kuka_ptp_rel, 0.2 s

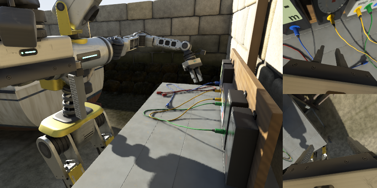R joints 116 71 -87 101 -75 115 -134, 381 -370 292, 0 0 -100, -21 -98 0, 110. L joints 64 98 -73 93 110 -56 -36, 407 526 113, 46 -20 -87, -40 -91 -1, 36. Torso joints 427. Base. Camera 619 -491 422, -47 80 -36, 87 49 -4

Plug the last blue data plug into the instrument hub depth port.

L: PTP_REL {A1 0.32, A2 2.88, A3 -2.02, A4 7.19, A5 5.34, A6 -2.29, A7 -14.09}
